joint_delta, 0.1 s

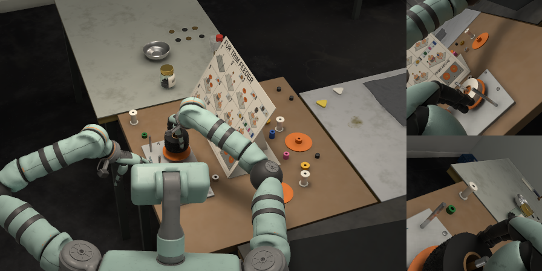R joints 115 32 -58 64 92 -86 54, 731 35 85, 0 0 -100, 88 47 1, 71, tips 12 -1 105, 18 83 106, 3 82 106. L joints 106 86 -50 124 132 -79 27, 501 141 132, 0 0 -100, -45 89 0, 81, tips 13 11 103, 18 -89 104, 4 -89 106. Torso joints 42. Base. Camera -699 -111 1428, 73 3 -68, 4 -100 0

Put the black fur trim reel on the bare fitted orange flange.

R499500500501499500500485t502518501i499487502m500496500 Lt500500500i500501500m500500500 B500500500
